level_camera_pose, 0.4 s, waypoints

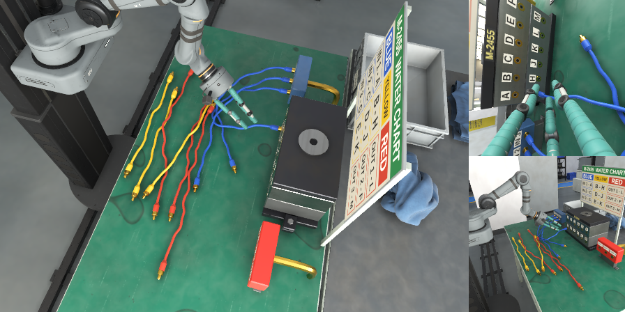R 107 970 666, 68 58 -45, -72 42 -55, 33. Base. Camera 1081, 5 88 48, 100 -6 0
R527742416568558455428542445033 B500500500

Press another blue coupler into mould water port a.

R515748410541558429411541482033
